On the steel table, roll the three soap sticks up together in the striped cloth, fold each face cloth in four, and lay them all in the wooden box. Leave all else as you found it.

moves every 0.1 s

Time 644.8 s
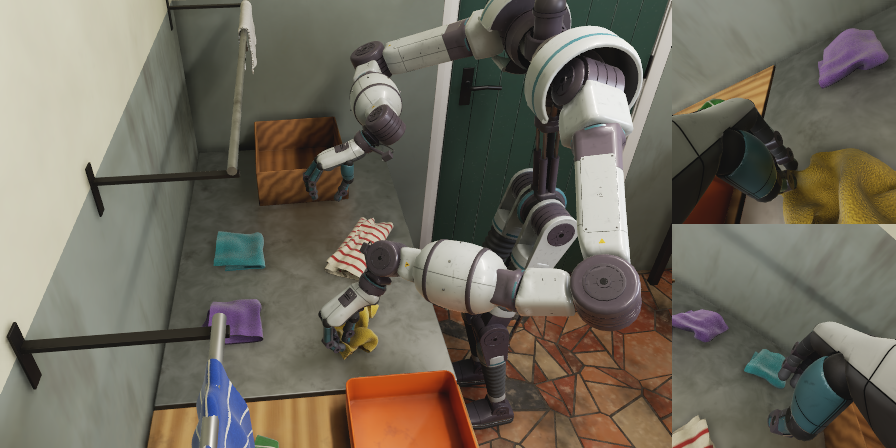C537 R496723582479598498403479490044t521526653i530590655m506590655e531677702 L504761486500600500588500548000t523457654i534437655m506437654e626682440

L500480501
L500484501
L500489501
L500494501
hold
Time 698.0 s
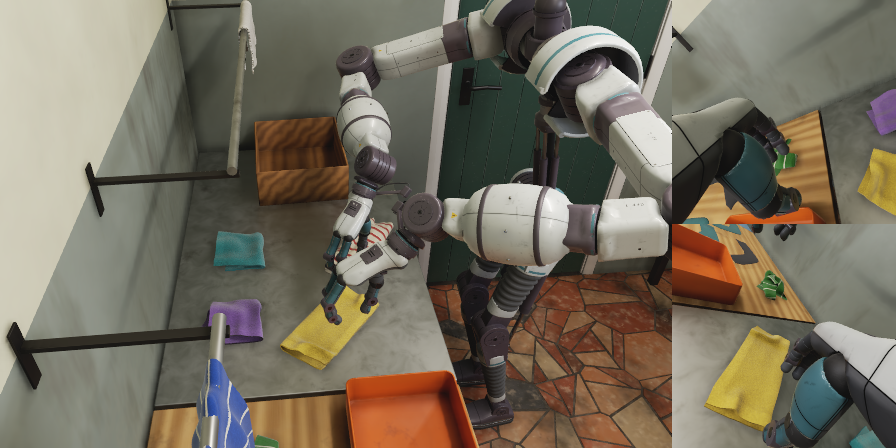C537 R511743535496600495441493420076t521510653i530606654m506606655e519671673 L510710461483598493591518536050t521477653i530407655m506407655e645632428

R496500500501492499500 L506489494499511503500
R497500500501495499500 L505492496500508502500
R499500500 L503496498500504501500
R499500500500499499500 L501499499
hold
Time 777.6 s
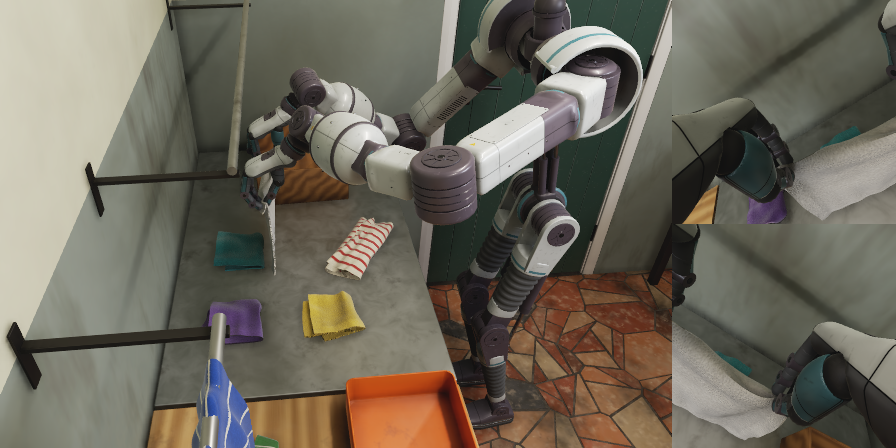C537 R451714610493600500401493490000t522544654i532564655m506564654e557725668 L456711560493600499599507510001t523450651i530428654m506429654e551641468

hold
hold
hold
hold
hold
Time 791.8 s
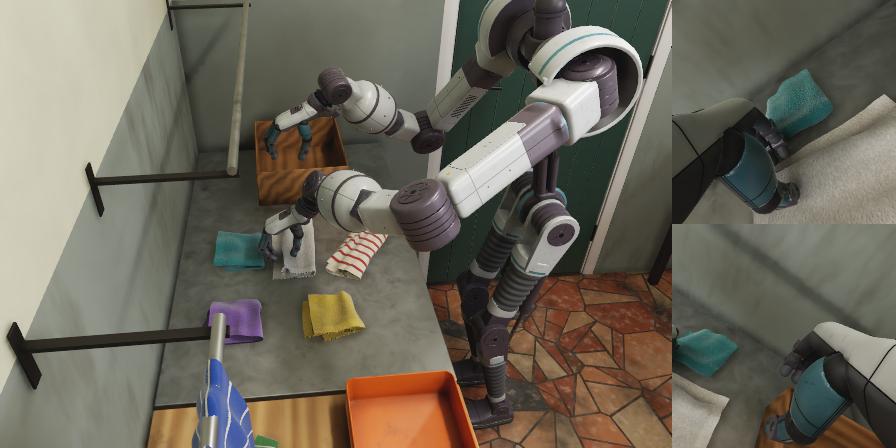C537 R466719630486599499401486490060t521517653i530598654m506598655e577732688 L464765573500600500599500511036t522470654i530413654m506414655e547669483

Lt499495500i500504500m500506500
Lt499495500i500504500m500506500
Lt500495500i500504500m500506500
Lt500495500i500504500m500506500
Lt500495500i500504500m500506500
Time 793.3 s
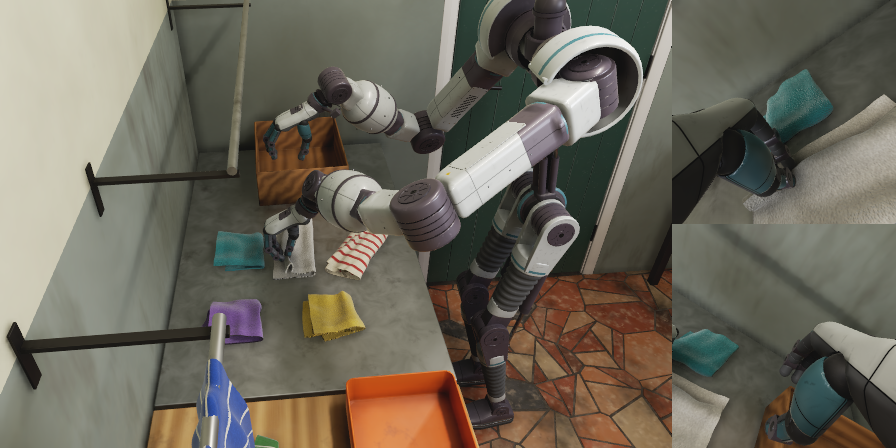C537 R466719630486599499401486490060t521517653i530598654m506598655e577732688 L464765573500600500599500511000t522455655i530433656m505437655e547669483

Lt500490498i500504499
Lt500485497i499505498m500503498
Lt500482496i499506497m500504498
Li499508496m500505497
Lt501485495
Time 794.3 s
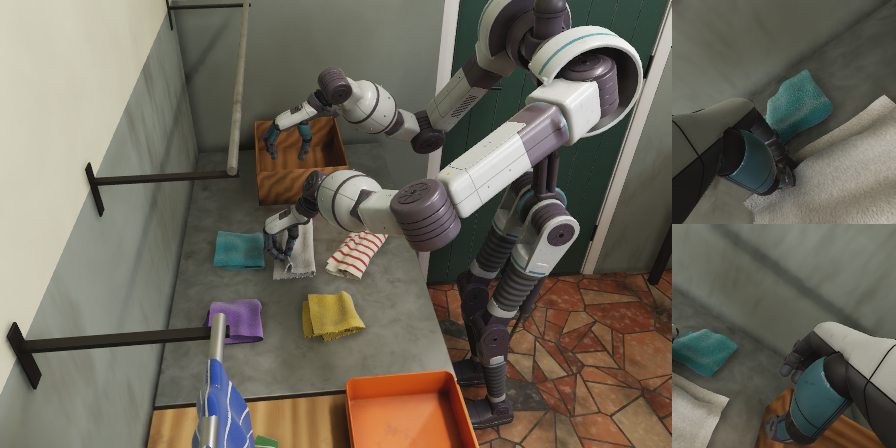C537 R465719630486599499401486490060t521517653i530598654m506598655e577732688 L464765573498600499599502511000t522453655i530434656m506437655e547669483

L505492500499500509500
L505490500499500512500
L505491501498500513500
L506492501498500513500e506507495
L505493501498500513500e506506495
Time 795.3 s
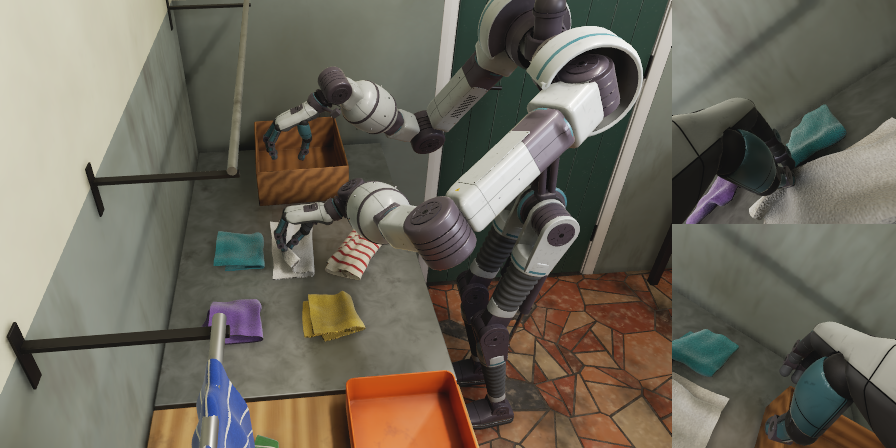C537 R466719630486599499401486490060t521517653i530598654m506598655e577732688 L467757573457590495590544509000t522452654i530433656m506436656e555677478

L503501500499500510500
L501502500498500509500
L500505500498500508500e501508505
L499507500499500508500e501508505
L499508500499500508500
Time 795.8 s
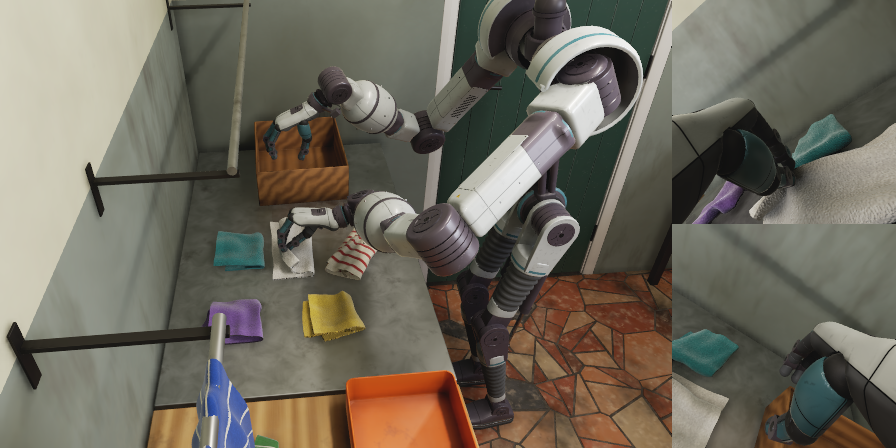C537 R466719630486599499401486490060t521517653i530598654m506598655e577732688 L467758573443582494581558508000t522452654i530433656m506436656e557682479

L500509500499500507500
L499507500499500505500
L499505499500500504500
L500503500
hold
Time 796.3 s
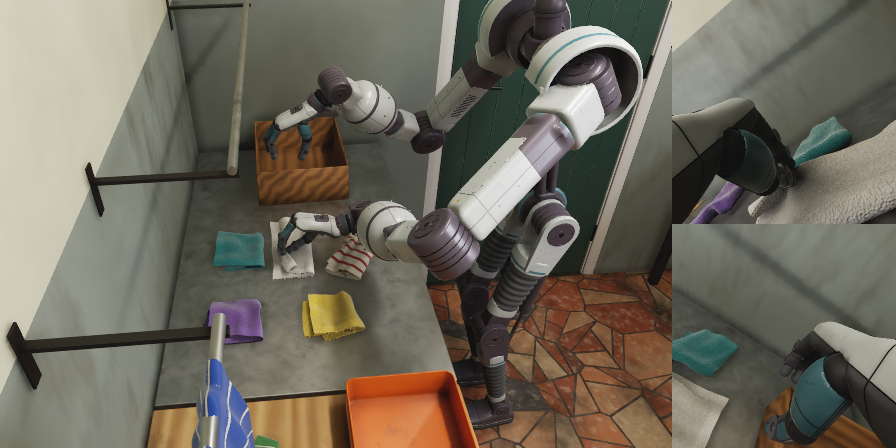C537 R466719630486599499401486490060t521517653i530598654m506598655e577732688 L467761573436577493576564508000t522452654i530433656m506436656e558686481

hold
hold
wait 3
L503497500500500498500
L506493501500500496500
L508489501500500495500
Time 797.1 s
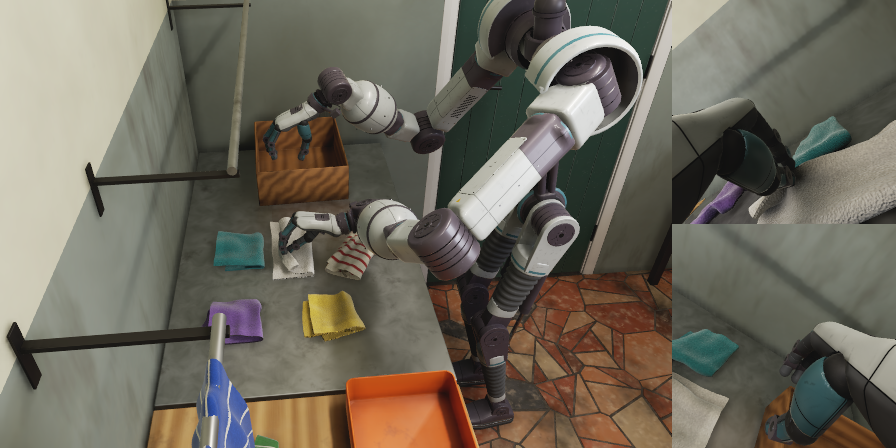C537 R465719630486599499401486490060t521517653i530598654m506598655e577732688 L468759574438578493578562508000t522452654i530433656m506436656e558685480

L510487501501500494500e498488492
L512486501501500492500e498486491
L512485502501500492500e499486491
L512486502501500492500
L512486502501500493500
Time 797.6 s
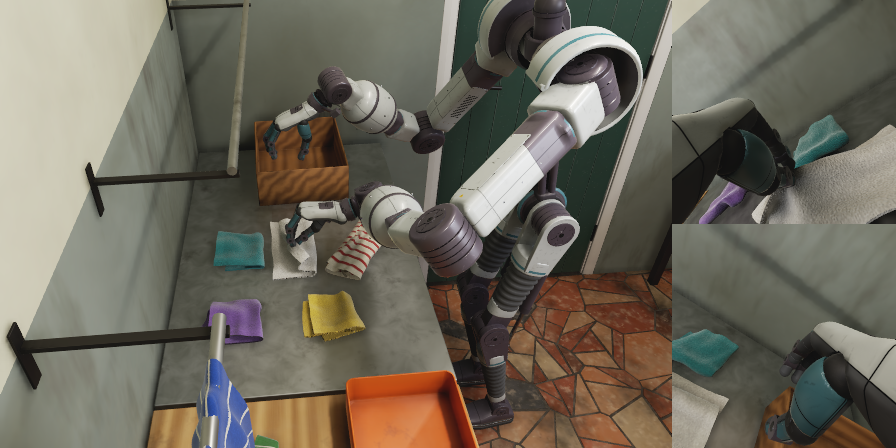C537 R465719630486599499401486490060t521517653i530598654m506598655e577732688 L474753574448585494585552509000t522452654i530433656m506437656e558679476

L513487502501500493500
L514487502501500492500
L513487502501500492500e498487494
L513487501500500493500
L512489502500500493500
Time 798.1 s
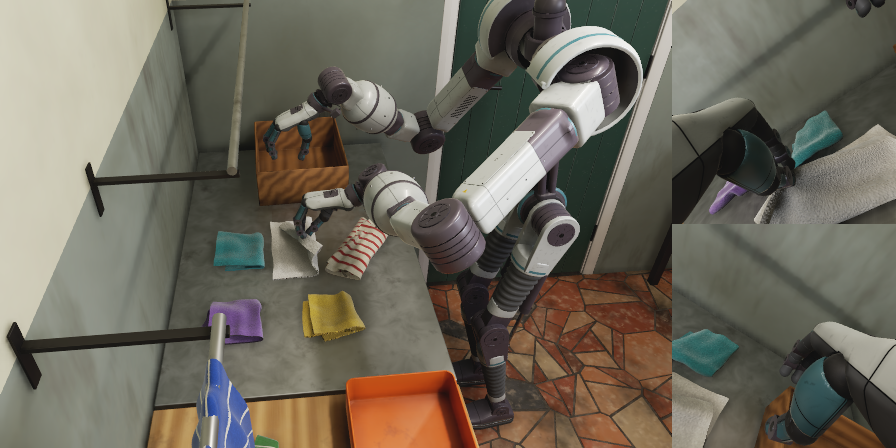C537 R466719630486599499401486490060t521517653i530598654m506598655e577732688 L482746575460591496591540509000t522453655i530433656m506437655e558673472

L511491502501500494500
L506493501
L503497500500500498500
L500503500
L499508500500499501500
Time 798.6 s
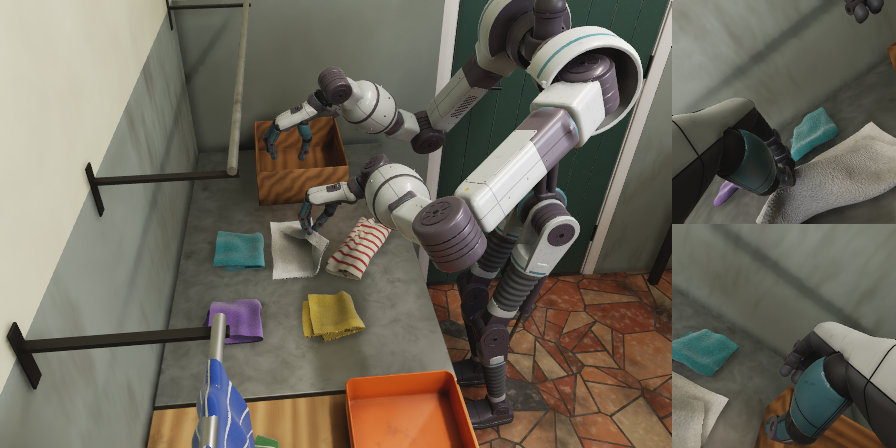C537 R466719630486599499401486490060t521517653i530598654m506598655e577732688 L485744576465594496593535509000t522453655i530433656m506437655e558672471

L498512499500499502500e500505503
L496512499499500503500
L495511499499501503500
L494513500500500503500
L492512499500500504500
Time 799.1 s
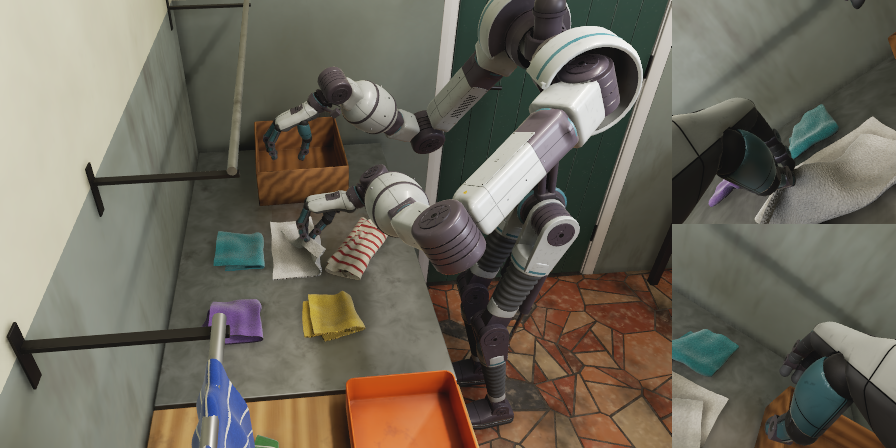C537 R466719630486599499401486490060t521517653i530598654m506598655e577732688 L483750575461592495592539510000t522453655i530433656m506437655e558675473

L491511499500500505500
L490510498499500505500
L491511499499500505500e499506505
L491511499500500504500e498505505
L491511499500500504500
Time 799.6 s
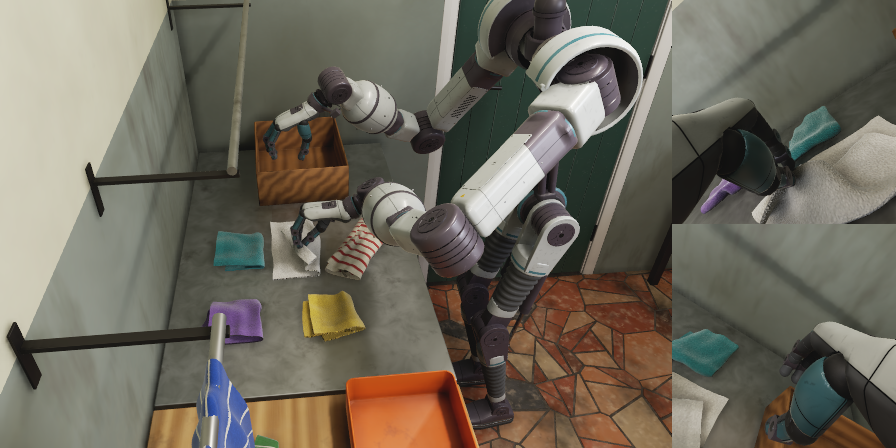C537 R466719630486599499401486490060t521517653i530598654m506598655e577732688 L477755575454589495588546509000t522453654i530433656m506437655e558679475

L490510499499500504500
L490508498499500504500
L492507499500500503500
L495506499500500502500
L498503500
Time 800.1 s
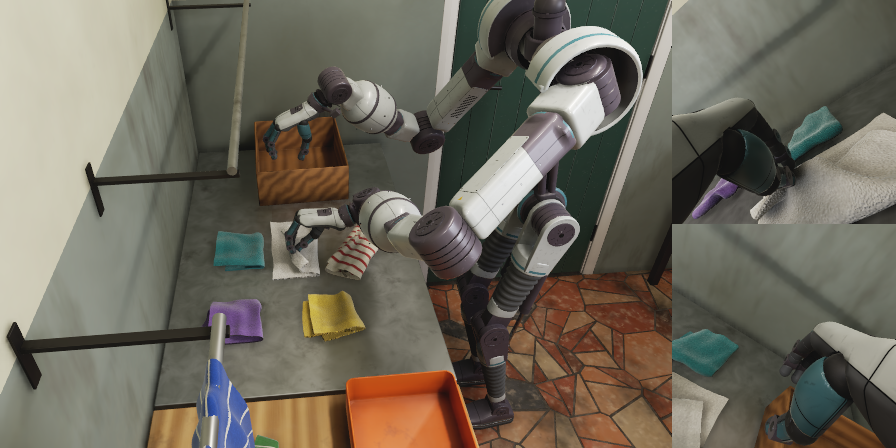C537 R466719630486599499401486490060t521517653i530598654m506598655e577732688 L473760574449586494585551509000t522452654i530433656m506437656e558683478

hold
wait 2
Lt500486496i499508497m500505498
L499500500t500497498i500498499m500495499
Lt499516500i500483501m500480500
Lt500525499i500474499m500474500
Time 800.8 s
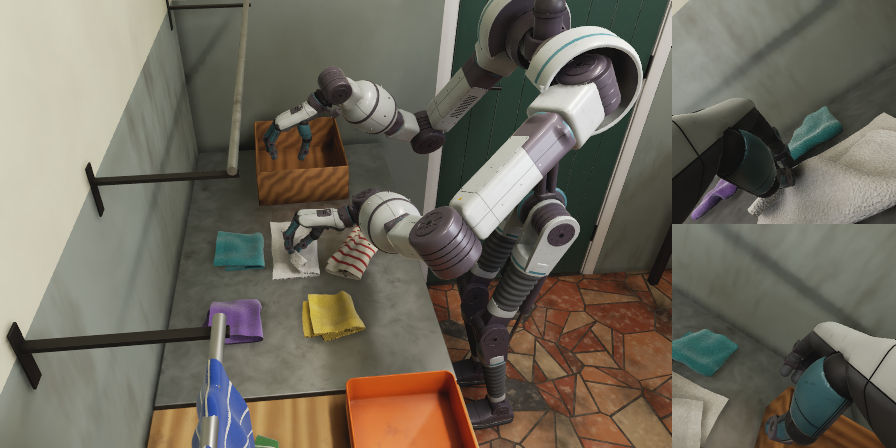C537 R466719630486599499401486490060t521517653i530598654m506598655e577732688 L472760574449586494585552509005t522455654i530428656m506429655e558683478

Lt499526500i499480500m500474500
Lt500515499i500486499
hold
hold
hold
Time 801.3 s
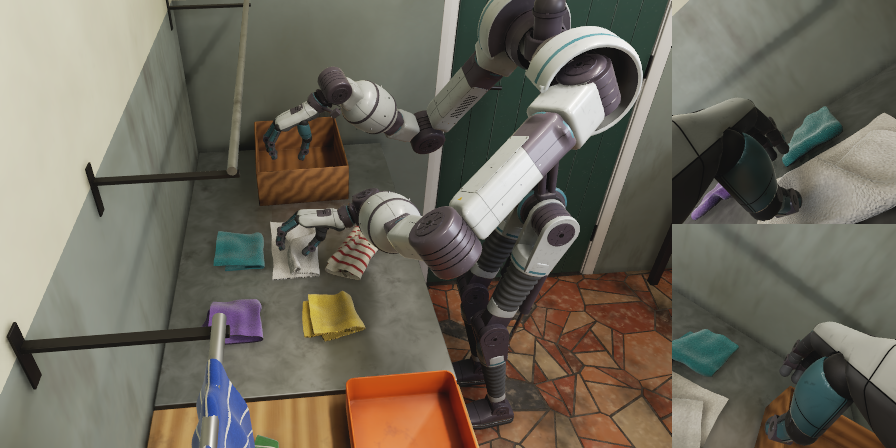C537 R466719630486599499401486490060t521517653i530598654m506598655e577732688 L472760574449586494585552509056t521480653i530404655m505404655e558683478

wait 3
L499500500
hold
L499499499
L499499499
L499499500
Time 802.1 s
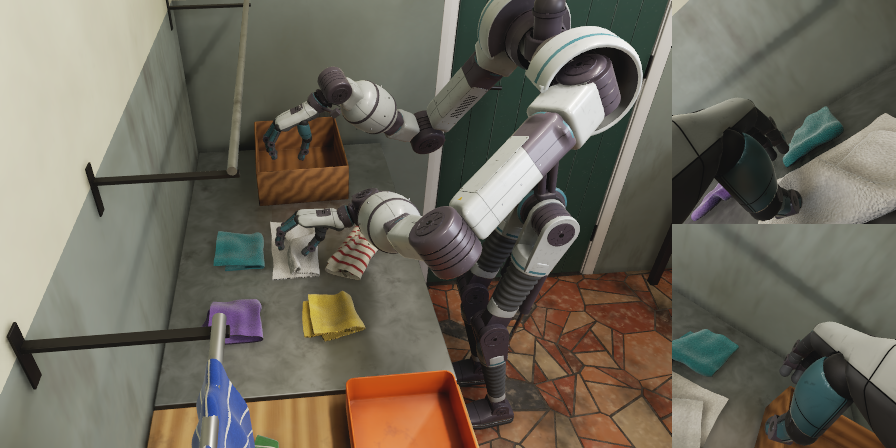C537 R466719630486599499401486490060t521517653i530598654m506598655e577732688 L472760574449586494585552509056t521480653i530404655m505404655e558682478

L499500500
L499499500
L499498500
L499496500
L499495500500500499500e498494499
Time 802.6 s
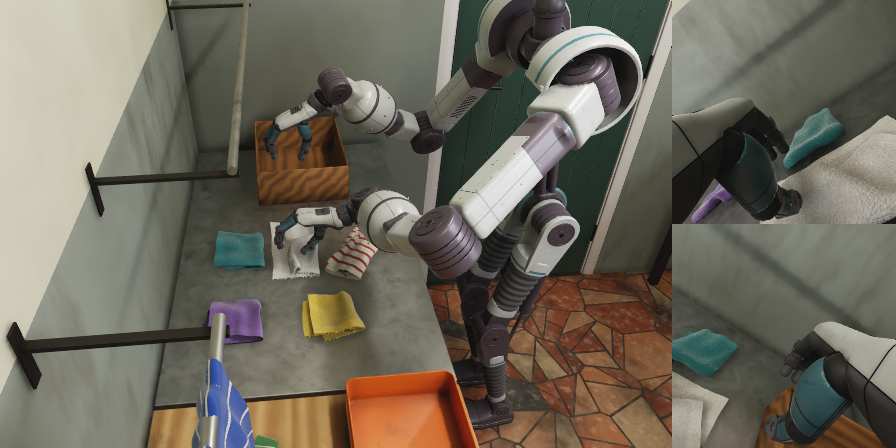C537 R466719630486599499401486490060t521517653i530598654m506598655e577732688 L471758574449586494585552509056t521480653i530404655m505404655e558682478

L499493500e497492498
L499490500501500498500
L500489500501500497500
L500482500500500496500
L502478500500500495500e496484494
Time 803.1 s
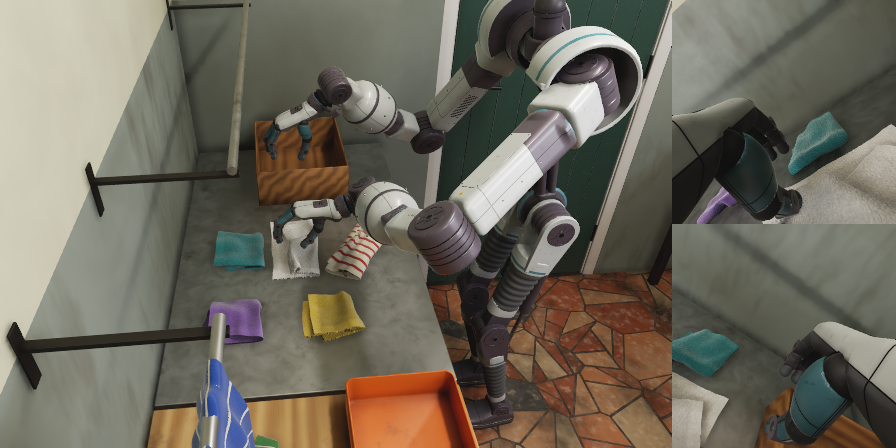C537 R465719630486599499401486490060t521517653i530598654m506598655e577732688 L472752574453588494588547509056t521480653i530404655m505404655e557678476

L503476501501500494500e496481493
L502475501501500493500e496481494
L502479501501500494500e497484495
L502485500501500495500
L502492500
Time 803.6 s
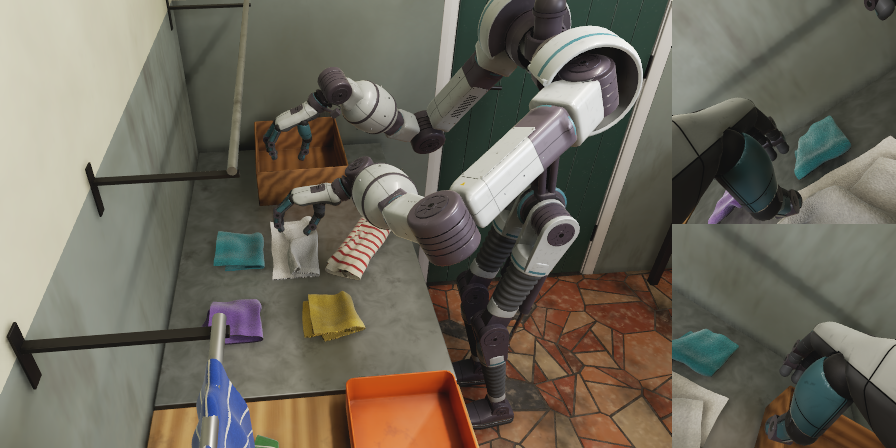C537 R466719630486599499401486490060t521517653i530598654m506598655e577732688 L473742574462593496592538510056t521480653i530404655m505403655e555669473

hold
hold
R500501499t500502500m500499500 Lt500499500i500501500m500501500
R503505495500499500500t500505500i500496500m500496500 L502501499500501498500t500495500i500505500m500505500
R507511491500498499500t500506500i500493500m500493500 L504502496500502497500t500493500i500506499m500508499
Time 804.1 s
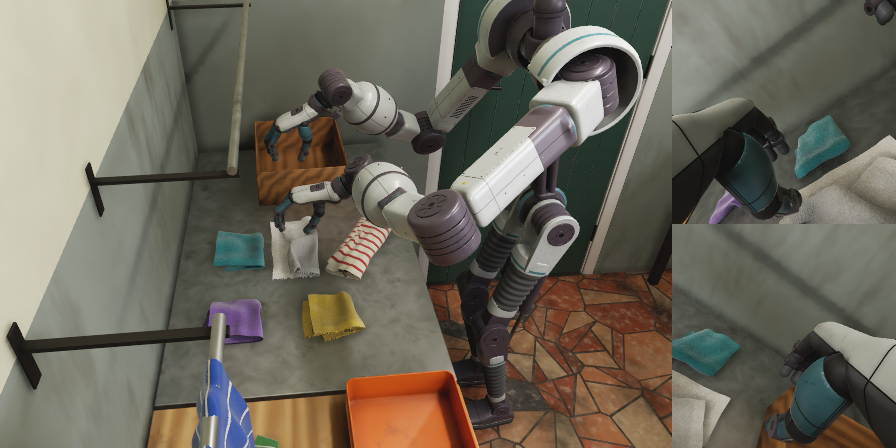C537 R466721629486599499402486490055t522521653i530596654m506596655e577732688 L474742574464593496593536509050t522477653i530407655m506407655e555669472

R510516487500497499500t500505500i500490500m500495500 L506504494500503495500t500495500i500506500
R511519484500496500500t500504500i500495500m500495500 L508505493500503494500t500496500i500505500m500506500
R513522482500496500500t500504500i500496500m500495500 L508506492500504494500t500497500i500505500m500504500
R513525481500496500500t500504500 L509507491501504493500t500497500
R514527481500496500500t500501500i500499500m500499500 L509507491501504493500t500499500
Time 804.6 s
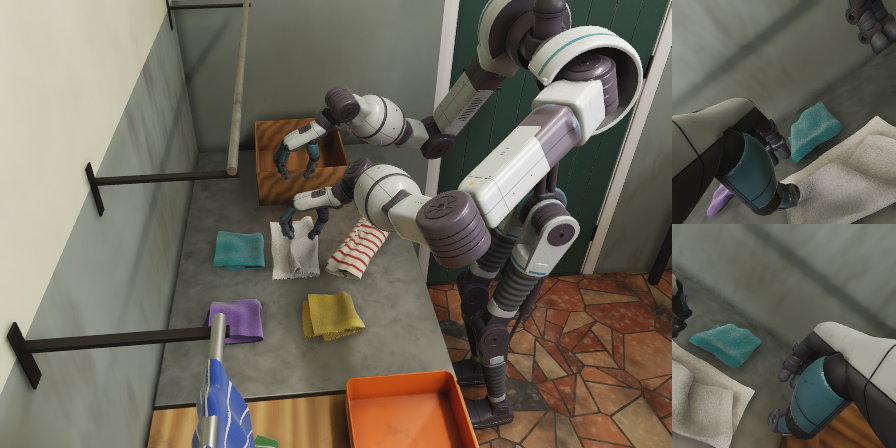C537 R473732620487599498402487483040t522527654i530588654m506588655e584736686 L479745570474597499597526503037t522471653i530414655m506414654e558666467

R513529481500496500500t500509498i500494499m500497499 L509508491501504493500t500492499i500506499m500503500e505490491
R513529481500496499500t500501500i500499500m500499500 L508509492500503493500t500498500i500501500m500501500
R512528482500497499500t500506499i500497500m500497500 L508510493500503493500t500495499i500503499m500502499
R510527486499498499500t500498501i500502501m500501501 L507511494500503494500t499502500i500497500m500499500
R508526488499498500500m500501500 L505510495500502495500
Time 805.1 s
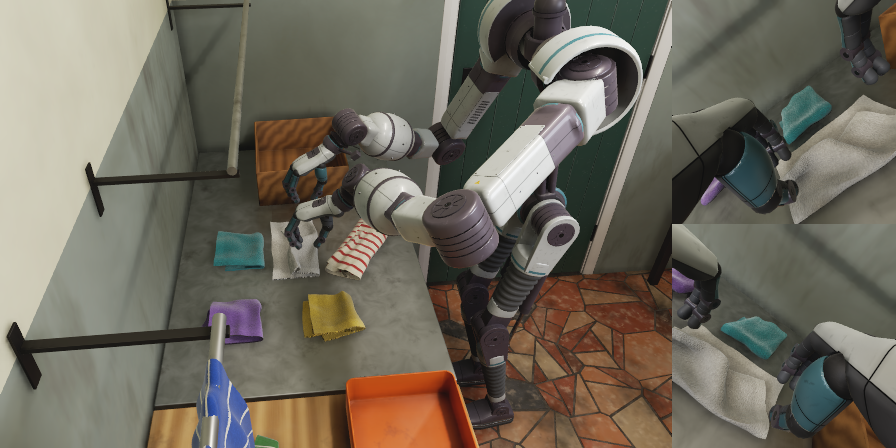C537 R479747611488599497403488478035t522531653i530586655m506586655e593740684 L483750566485599500599515497031t521468653i530416654m506416654e561663464

R505524491500499500500i500502500 L504511497501501496500
R504524492500499499500 L503512499500500497500
R503524494500500498500 L502515499500500497500
R502524495501500498500t500499500 L501516500e498504503
R501520496501500498500 L501515499500500499500
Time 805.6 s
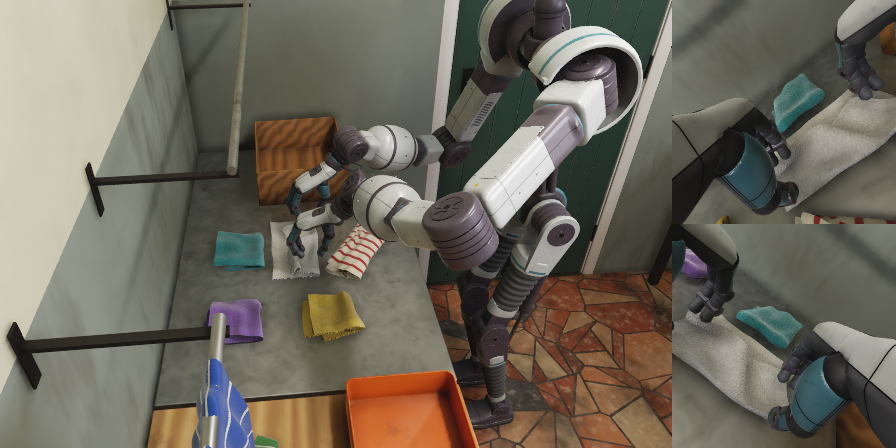C537 R481759608491600498403491476037t522529654i530587654m506587654e597742682 L485758565490600500599510496034t521469653i530415654m506415654e561664464

R501515498 L501511500500500499500
R501507499 L501506499
hold
hold
hold
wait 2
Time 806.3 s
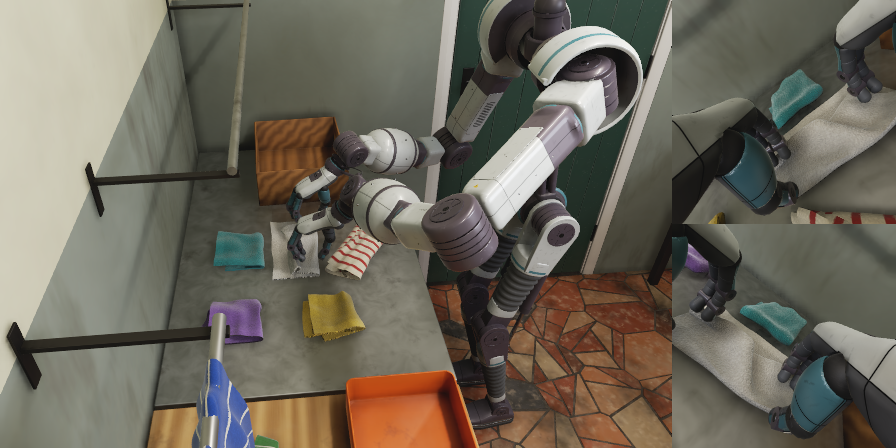C537 R481762607491600498403491476038t522529654i530587654m506587654e598743681 L485760565491600500600509496034t521469653i530415654m506415654e561666465

hold
R499499500
hold
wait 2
R500502501 L500502501
R500504501 L500504501
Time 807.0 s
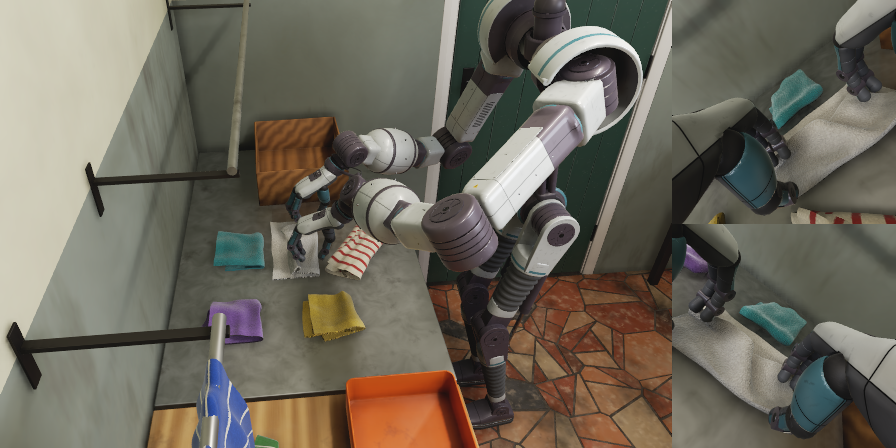C537 R481762607491600498403491476038t522529654i530587654m506587654e598743681 L485760565491600500600509496034t521469653i530415654m506415654e561666465

R500507501 L501507501
R499508500 L502508501
R499509500 L502509501
R499509500 L502509501
R500510501 L501509501
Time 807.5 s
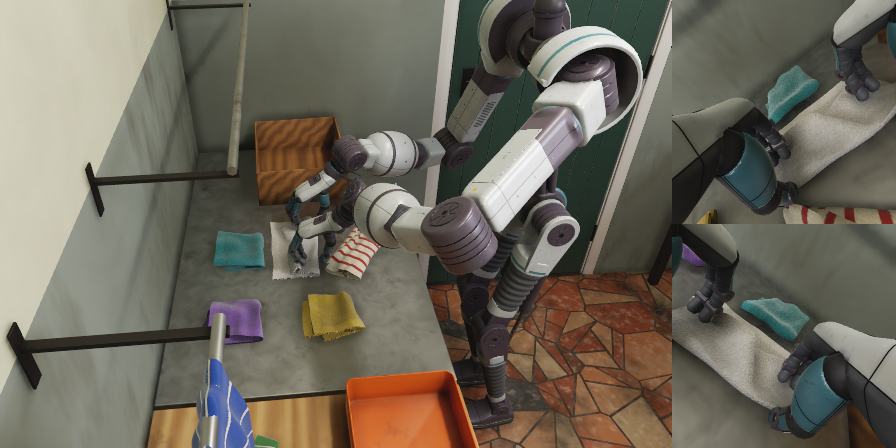C537 R481766607491600498403491476038t522529654i530587654m506587654e599743681 L486764566491600500600509496034t521469653i530415654m506415654e561669466

R500509501 L501509501
R500507500 L501507501e498501503
R500505500 L501505501
R500503500 L500502500
hold
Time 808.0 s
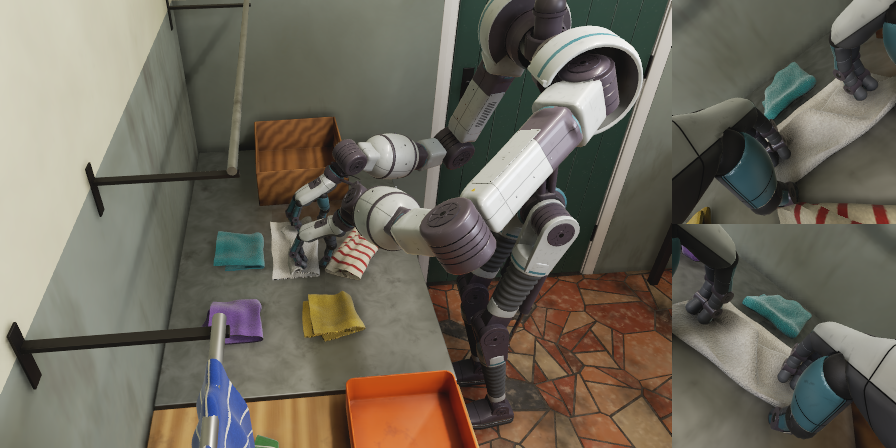C537 R480769608491600498403491476037t522529653i530587654m506587654e600743681 L486767566491600500600509496034t521469653i530415654m506415654e561670467

hold
Rm500501500
Rt500502500i500499500m500499500 Lt500499500m500501500
Rt500505500i500496500m500496500 Lt500496500i500503500m500505500
Rt500506500
Ri500495500m500496500 Lt500496500i500503500m500505500
Rt500505500i500495500m500496500 Lt500497500i500503500m500505500
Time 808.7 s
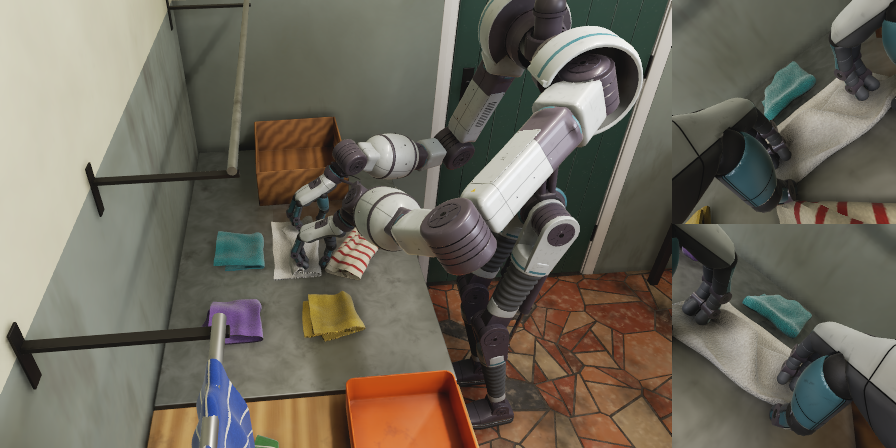C537 R480769608491600498403491476029t522534653i530583655m506583654e600743681 L486767566491600500600509496026t521465653i530418654m506420654e561670467

Rt500504500i500495500m500496500 Lt500497500i500503500m500505500
Rt500505500i500495500m500496500 Lt500497500i500503500m500505500
Rt500505500i500495500m500496501 Lt500497500i500503500m500505500
Rt499505500i500494500m500496501 Lt500497501i500503501m500505500
R500502500500500499500t499506500i500494500m500495500 Lt500497501i500503501m500505500
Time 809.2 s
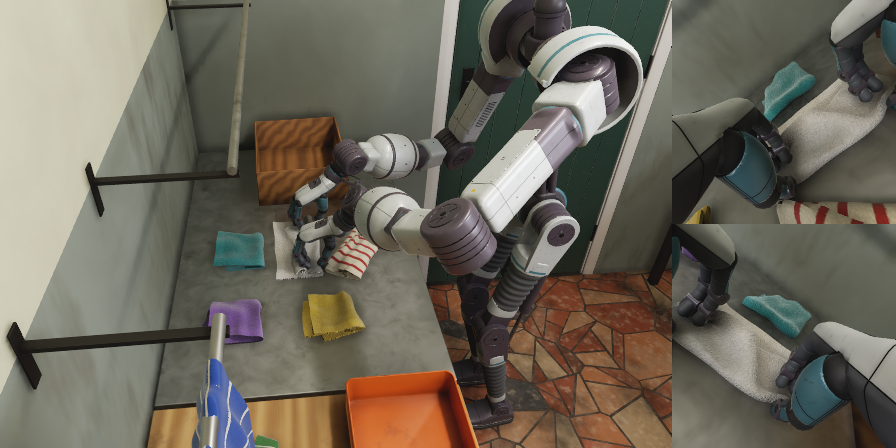C537 R480769608491600498403491476017t522540654i530577655m506578655e600743681 L486767566491600500600509496016t522461653i530423654m506427655e561670467

Rt499506499i500493499m500494499 Lt500496500i500504500m500506500
Rt499507499i500492499m500494499 Lt500494500i500506500m500506500
Rt500506499i500493499m500495500 Lt500494500i500506500m500506500
Rt500505500i500493500m500495501 Lt500494500i500506500m500507499
Rt500504500i500494500m500496500 L500501500t500493499i500507500m500507499
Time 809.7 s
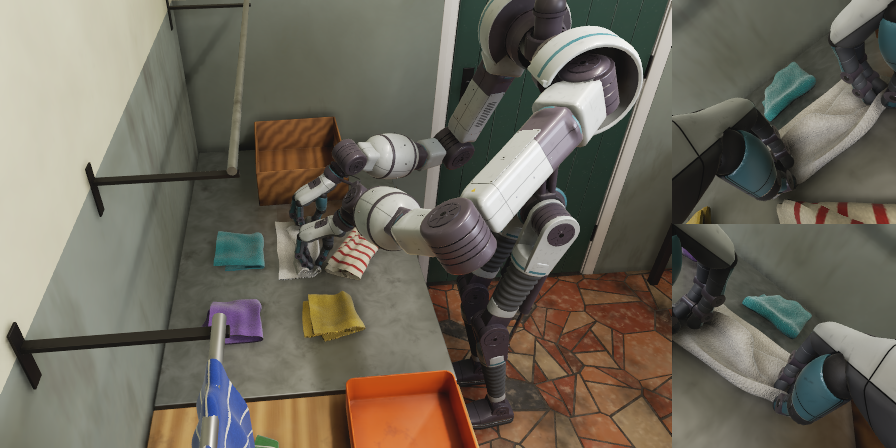C537 R480769608491600498403491476003t521546654i530569655m506570655e600743681 L486767566491600500600509496003t522455654i530430655m505434656e561670467

Rt500506500i500499499m500494500 Lt499492499i500507500
Rt500503499m500494500 Lt499492499i500508499
Rm500497500 Lt500493499i500507498
Rt501513496i500489497m500497497 Lt500494498i500507498m501504499
Rt502522493i500484495m501495496 Lt501485495i499511496m501507497
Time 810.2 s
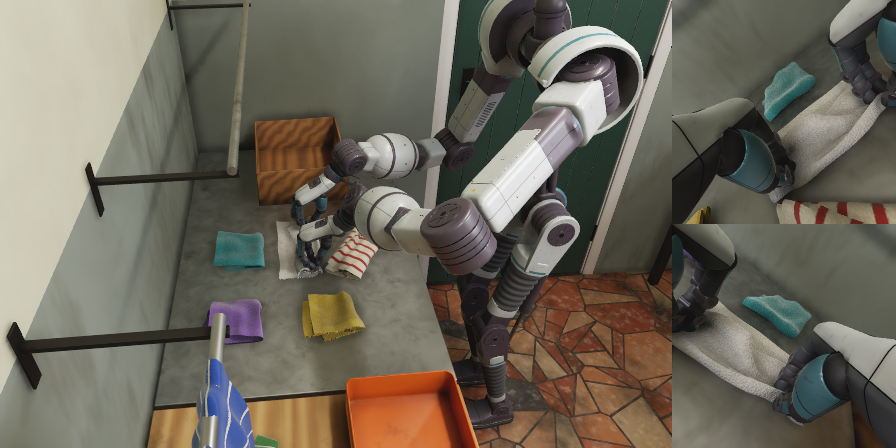C537 R480769608491600498403491476001t521546654i530569655m506567655e600743681 L486767566491600500600509496000t521450654i530437655m505438655e561670467

Rt503529490i499480493m501492496 Lt502477491i498516493m501509495
Lt503475490i498517493m501509495
Rt503527489 Li499517493
Rt503528489i499480492 Lt505475490
hold
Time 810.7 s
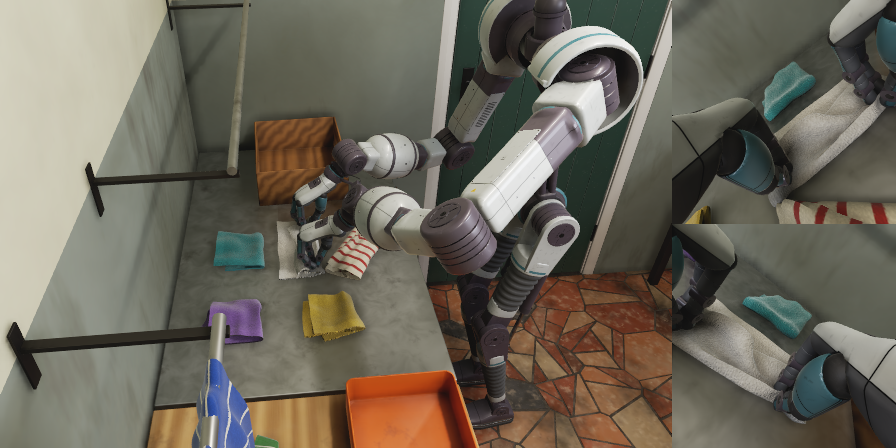C537 R480769607491600498403491476000t520548654i528568655m506566654e600743681 L486767566491600500600509496000t518449653i525437655m506441654e561670467

hold
L499499500
L499497500
L499495500
L500495500
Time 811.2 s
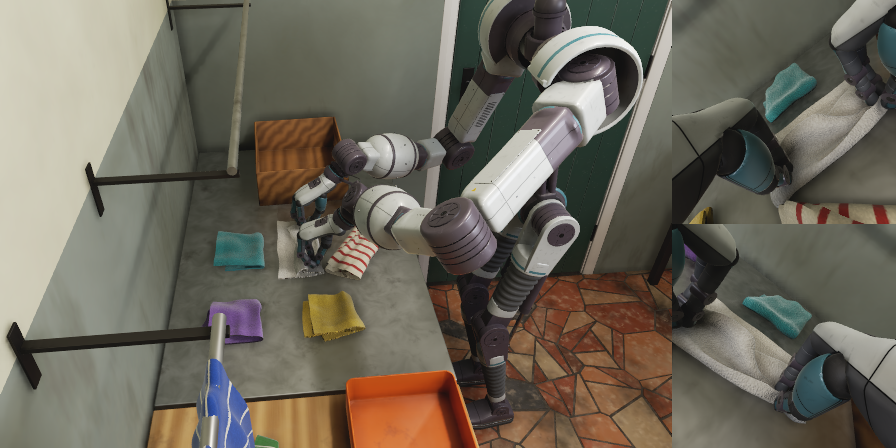C537 R480769607491600498403491476000t520548654i527568655m506566654e600743681 L486766566491600500600509496000t518449653i526437655m506440654e561669466

L500495500
L499496500
L499497500
hold
Lt503499500i504500500m500495500
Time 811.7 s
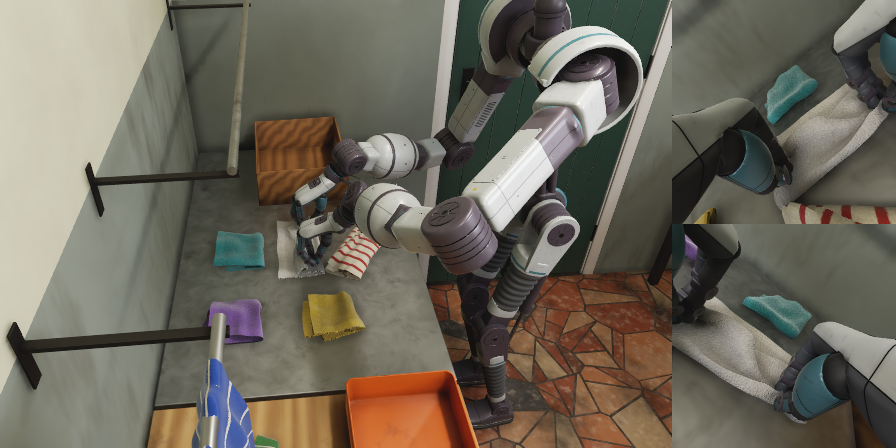C537 R480769607491600498403491476000t520548654i527568655m506566654e600743681 L486764566491600500600509496000t518449653i526437655m506440654e561668466

Li504498500
Li502498500
L500500502t502500500i501495501m500496501
L501500503500501501500t502508500i501488501m500489501
L502500504500503502500t502513499i501483500m500483500
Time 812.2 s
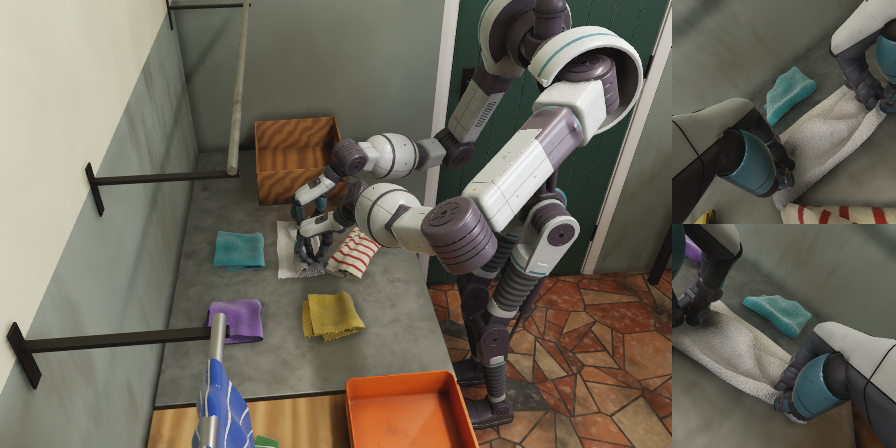C537 R480769607491600498403491476000t520548654i527568655m506566654e600743681 L486764567490599500599510495005t521455654i530432656m506429655e561669466

L503500505500504502500t501515499i500483500
L502499506500504502500i500488499m500491500
L502499506500504502500
L502499505500503502500
L502500504500502501500
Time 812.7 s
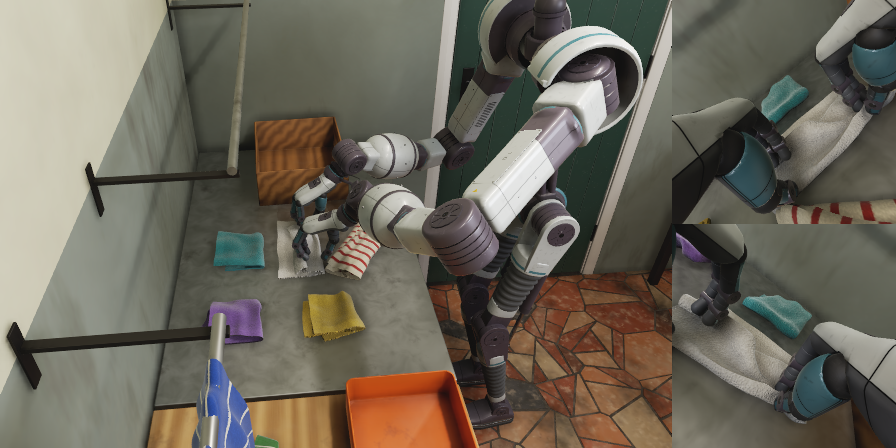C537 R480769607491600498403491476000t520548654i527568655m506566654e600743681 L488763570486599501598514489031t521467653i530417654m506417655e562669466

hold
L500501501500501500500
hold
hold
L500501502501501501500i500499500m500499500
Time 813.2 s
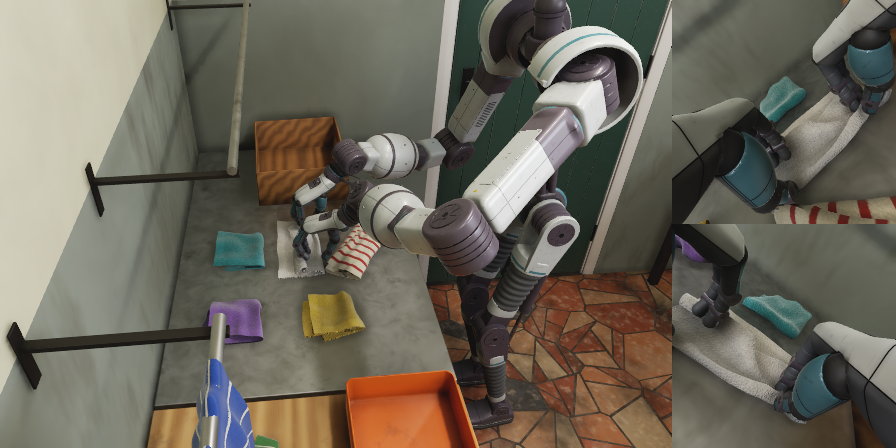C537 R480769607491600498403491476000t520548654i527568655m506566654e600743681 L488763570486599501598514488031t521468653i530416654m506416655e562669466

L501502505501503501500t500502500i500498500m500498500
L502504506500504501500e498499501
L501505507500505501500
L501506505
L500506503
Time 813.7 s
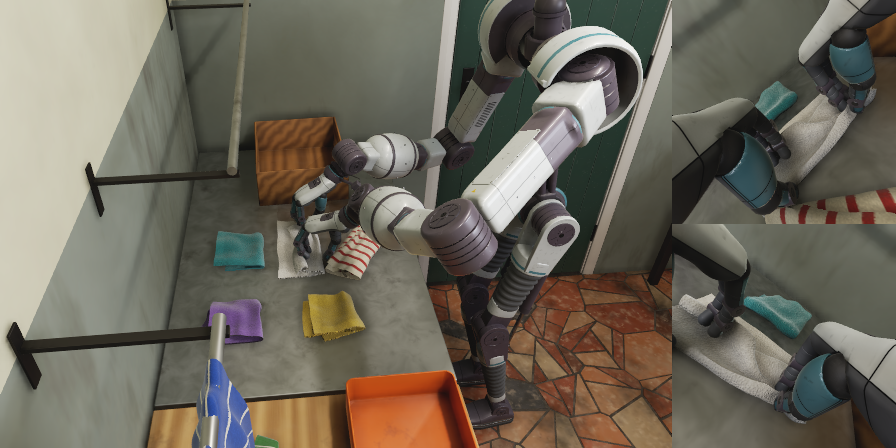C537 R480769607491600498403491476000t520548654i527568655m506566654e600743681 L489766573485599502597516482034t521469653i530415654m506415655e561670466

L500506502500501500500
L500506501
L500506500
L500505500
L499504500
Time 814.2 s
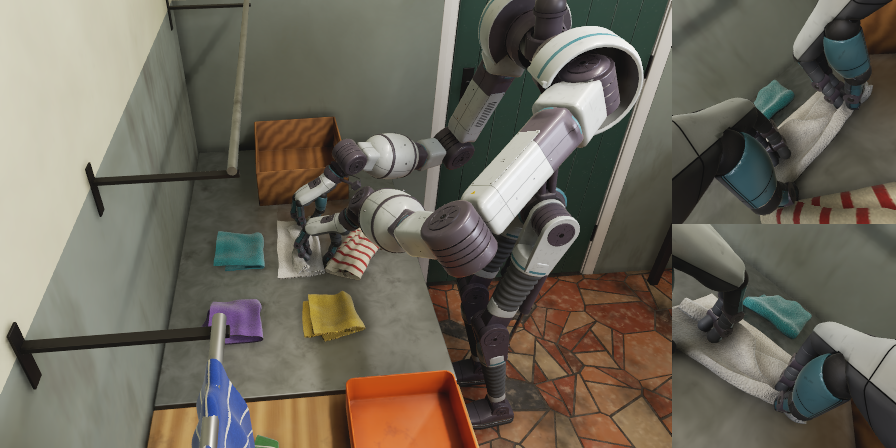C537 R480769607491600498403491476000t520548654i527568655m506566654e600743681 L489768573485599503597516481034t521469653i530415654m506415655e561671467

hold
hold
Lt501497500i500503500m500504500
Lt501496500i500505500m500505500
Lm500505500
Lt501496500i500505500m500505500
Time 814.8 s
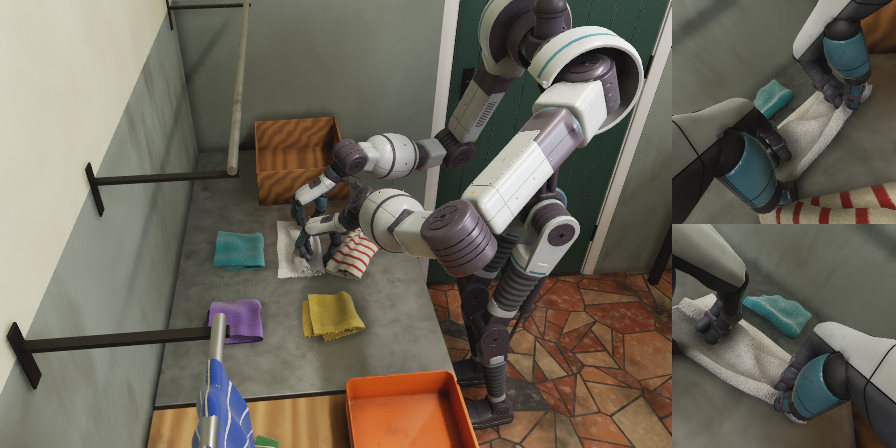C537 R480769607491600498403491476000t520548654i527568656m506566654e600743681 L489768574485599503597515481028t521467653i530419655m506419655e561671467

Lt501496500i500505500m500505500
Li500505500m500505500
Lt500496501i500505500m500505500
Li500506500m500506500
Lt500495500i500506500m500506500
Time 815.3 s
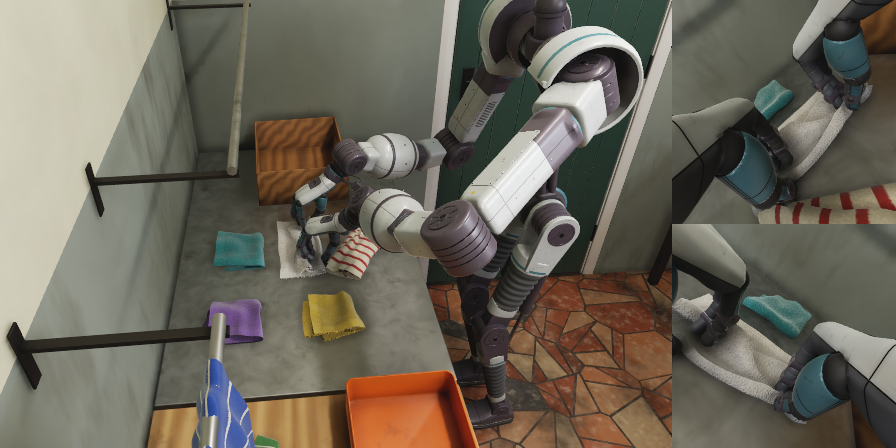C537 R480769607491600498403491476000t520548654i527568655m506566654e600743681 L489768574485599503597515481017t521463654i530425655m506426655e561671467

Lt500493499i500506499m500506499
Lt500493499i500507499m500506499
Lt500494500i500506500m500506500
Lt501494500i500506500m500501500
Lt501498499i500507499
